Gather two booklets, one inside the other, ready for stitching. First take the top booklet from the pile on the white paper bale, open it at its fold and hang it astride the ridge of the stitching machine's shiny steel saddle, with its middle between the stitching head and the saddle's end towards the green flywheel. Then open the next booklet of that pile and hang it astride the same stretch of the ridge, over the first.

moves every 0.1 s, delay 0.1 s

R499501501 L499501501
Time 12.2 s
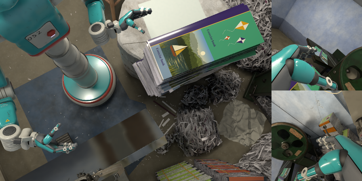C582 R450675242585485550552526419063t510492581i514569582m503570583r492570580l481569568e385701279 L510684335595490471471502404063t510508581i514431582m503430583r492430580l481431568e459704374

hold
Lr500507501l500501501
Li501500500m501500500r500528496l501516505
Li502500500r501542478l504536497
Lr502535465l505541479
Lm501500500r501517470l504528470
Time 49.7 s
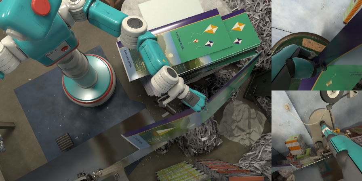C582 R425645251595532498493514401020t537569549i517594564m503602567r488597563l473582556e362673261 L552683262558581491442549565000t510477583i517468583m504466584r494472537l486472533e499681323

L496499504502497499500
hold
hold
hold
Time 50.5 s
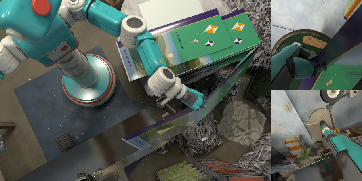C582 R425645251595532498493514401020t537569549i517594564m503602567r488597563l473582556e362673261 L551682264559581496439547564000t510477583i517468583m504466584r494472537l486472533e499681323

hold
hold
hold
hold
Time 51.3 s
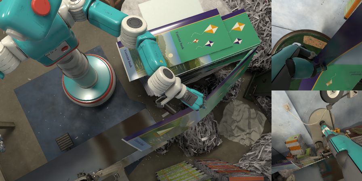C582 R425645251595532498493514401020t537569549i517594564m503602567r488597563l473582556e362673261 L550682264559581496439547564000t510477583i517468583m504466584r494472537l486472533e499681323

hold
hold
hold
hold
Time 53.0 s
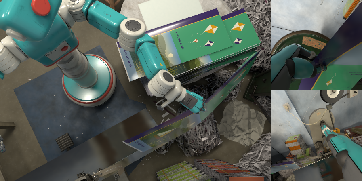C582 R425645251595532498493514401020t537569549i517594564m503602567r488597563l473582556e362673261 L551685262561579498440548565000t510477583i517468583m504466584r494472537l486472533e498682322

L497509500502500497500
L497509501502500497500
L498507501502500498500
L498505501501500498500
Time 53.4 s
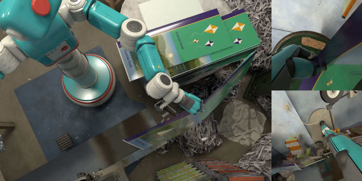C582 R425645251595532498493514401020t537569549i517594564m503602567r488597563l473582556e362673261 L550688262563577500442548566000t510476583i517468583m504466584r494472537l486472533e499684322

hold
hold
hold
hold
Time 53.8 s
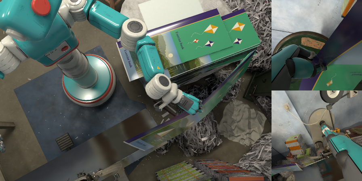C582 R425645251595532498493514401020t537569549i517594564m503602567r488597563l473582556e362673261 L550689262564577500443548566000t510477583i517468583m504466584r494472537l486472533e499685323

hold
hold
hold
hold
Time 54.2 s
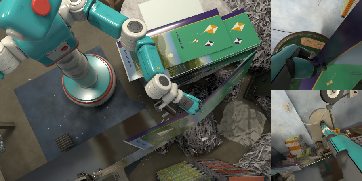C582 R425645251595532498493514401020t537569549i517594564m503602567r488597563l473582556e362673261 L550689262564577500443548566000t510477583i517468583m504466584r494472537l486472533e499685323

hold
hold
hold
hold
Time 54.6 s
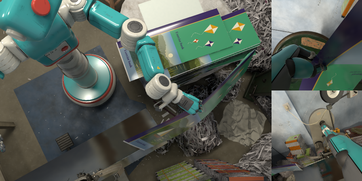C582 R425645251595532498493514401020t537569549i517594564m503602567r488597563l473582556e362673261 L550689262564577500443548566000t510477583i517468583m504466584r494472537l486472533e499685323

hold
hold
hold
hold
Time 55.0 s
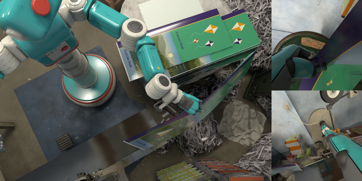C582 R425645251595532498493514401020t537569549i517594564m503602567r488597563l473582556e362673261 L550689262564577500443548566000t510476583i517468583m504466584r494472537l486472533e499685323

hold
L498503502501500499500
L497507502502499498500
L496509502502499497500
L495511501502499497500i488521485
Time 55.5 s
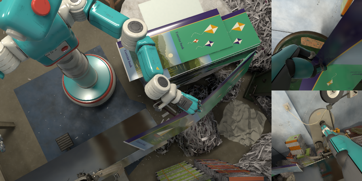C582 R425645251595532498493514401020t537569549i517594564m503602567r488597563l473582556e362673261 L550692262566575502443548567000t510477583i517468583m504466584r494472537l486472533e499686323

L496513501
L497515500501500498500
L498518497500501499500
L499521495500502499500
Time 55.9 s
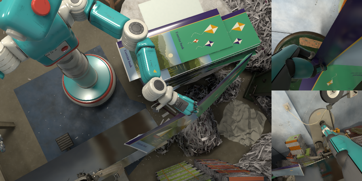C582 R425645251595532498493514401020t537569549i517595564m503602567r488597563l473582556e362673261 L549697262568573503444548567000t510477583i517468583m504466584r494472537l486472533e500689324

L499524494499503500500
L498525492499504500500
L497524491499504500500
L496523491499505499500
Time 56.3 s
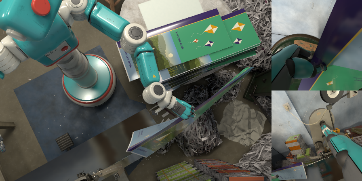C582 R425645251595532498493514401020t537569549i517595564m503602567r488597563l473582556e362673261 L549707258568574499447549569000t510477583i517468583m504466584r494472537l486472533e499694323

L493523490498506499500
L491523489498506500500
L490522489498507500500
L488520488498508500500
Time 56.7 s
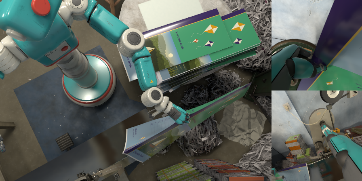C582 R425645251595532498493514401020t537569549i517594564m503602567r488597563l473582556e362673261 L546719253567573491455551573000t510477583i517468583m504466584r494472537l486472533e496700320

L486519488498507500500
L484518488498507500500
L482518489498508501500e496505496
L482517488497508502500
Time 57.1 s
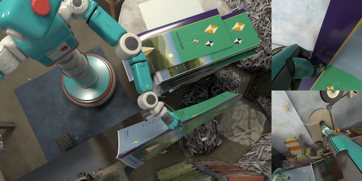C582 R425645251595532498493514401020t537569549i517594564m503602567r488597563l473582556e362673261 L539727247565573481463553576000t510477583i517468583m504466584r494472537l486472533e494703318

L484513490498507502500
L487510492499506502500
L493506496m497522481
hold
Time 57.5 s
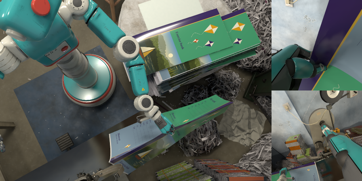C582 R425645251595532498493514401020t537569549i517594564m503602567r488597563l473582556e362673261 L534731243561575475467553578000t510477583i517468583m504466584r494472537l486472533e492705317

hold
hold
hold
hold
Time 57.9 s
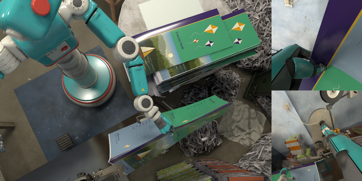C582 R425645251595532498493514401020t537569549i517594564m503602567r488597563l473582556e362673261 L534731243561575474467553578000t510477583i517468583m504466584r494472537l486472533e492705317

hold
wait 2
L492501497499499500500
L486502493499497501500
L481503490500496501500
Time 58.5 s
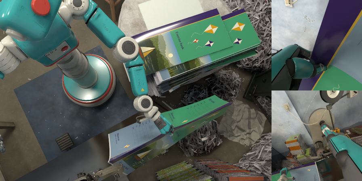C582 R425645251595532498493514401020t537569549i517594564m503602567r488597563l473582556e362673261 L532732242561575475466554577000t510477583i517468583m504466584r494472537l486472533e490706315

L478503489500496501500
L477503489499497501500
L478503489499498501500
L478502489499498501500
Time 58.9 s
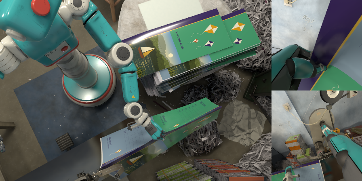C582 R425645251595532498493514401020t537569549i517594564m503602567r488597563l473582556e362673261 L524733237561576478461554575000t510477583i517468583m504466584r494472537l486472533e484706310

L477502489499499502500
L476502489499499502500
L477502489
L481501491499500501500
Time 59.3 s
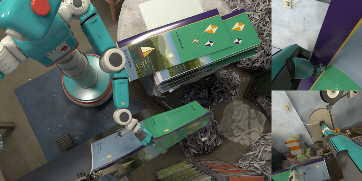C582 R425645251595532498493514401020t537569549i517594564m503602567r488597563l473582556e362673261 L514734232559577478458553574000t510477583i517468583m504466584r494472537l486472533e476706305

L486501494499500501500
L493500497
L497500500
hold
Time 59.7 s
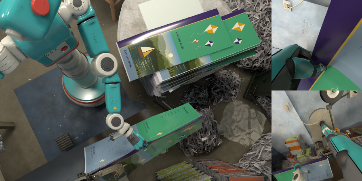C582 R425645251595532498493514401020t537569549i517594564m503602567r488597563l473582556e362673261 L509734229559578477457553573000t510477583i517468583m504466584r494472537l486472533e472705302

hold
hold
hold
L500500501
L501500501
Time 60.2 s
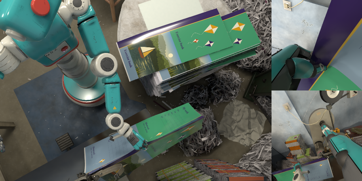C582 R425645251595532498493514401020t537569549i517594564m503602567r488597563l473582556e362673261 L509734229559578477457553573000t510477583i517468583m504466584r494472537l486472533e472705302

hold
L500500502
hold
hold
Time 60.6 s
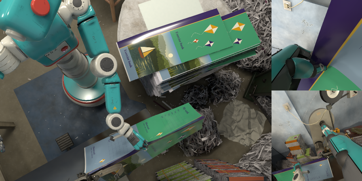C582 R425645251595532498493514401020t537569549i517594564m503602567r488597563l473582556e362673261 L509734229559578477457553573000t510477583i517468583m504466584r494472537l486472533e472705302

hold
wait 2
L500504501498500503500t508458467i489519487m497520483l500500501
L500508502497500506500t504472484i496508495m499509491r500500501l501501502
L500507502t501496497i499493500m500494498r500502504l501502504
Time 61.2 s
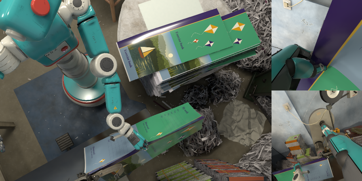C582 R425645251595532498493514401020t537569549i517594564m503602567r488597563l473582556e362673261 L509736229555580476455553572000t510476583i517467583m504465584r494472537l486473534e472706302

L500504501t500510499i499488500m500488499r500502506l501501505
L499502501499500500500t501513500i500485500m500488499l500501504
Lt501513500i499487499m500491499
Lt500506500i499493499m500496500
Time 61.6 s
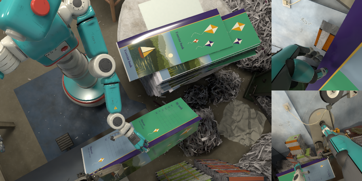C582 R424645251595532498493514401020t537569549i517594564m503602567r488597563l473582556e362673261 L509737229554580475454553571021t510484582i516454583m504453583r494474543l486474539e471705302

L500500502t500501500i500499500m500501500
L501492505t500498500i500502500m500502500e520499509
L502483510e532499516
L502473516e536496521
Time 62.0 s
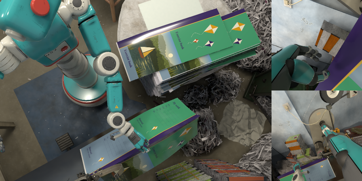C582 R425645251595532498493514401020t537569549i517594564m503602567r488597563l473582556e362673261 L510734231554580475454553571025t510487582i516451582m504452582r494474543l486474539e478706306

L502463521
L501462521
L501467517
L500479511
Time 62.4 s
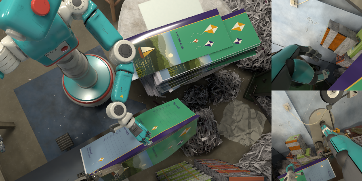C582 R425645251595532498493514401020t537569549i517594564m503602567r488597563l473582556e362673261 L511718239554580475454553571024t510486582i515452582m504452582r494474543l486474539e490702314

hold
L499499501
hold
hold
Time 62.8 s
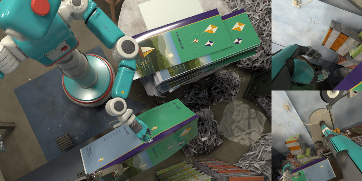C582 R425645251595532498493514401020t537569549i517594564m503602567r488597563l473582556e362673261 L511716240554580475454553571024t510486582i515452582m504452582r494474543l486474539e491701315

hold
hold
hold
hold
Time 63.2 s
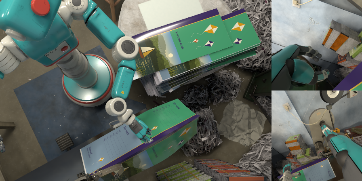C582 R425645251595532498493514401020t537569549i517594564m503602567r488597563l473582556e362673261 L511716240554580475454553571024t510486582i515452582m504452582r494474543l486474539e491701315

hold
hold
hold
hold
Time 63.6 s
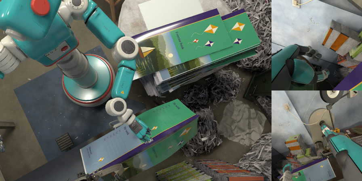C582 R425645251595532498493514401020t537569549i517594564m503602567r488597563l473582556e362673261 L511716240554580475454553571024t510486582i515452582m504452582r494474543l486474539e491701315

hold
hold
Le497507499
Le493515498
Le490518498
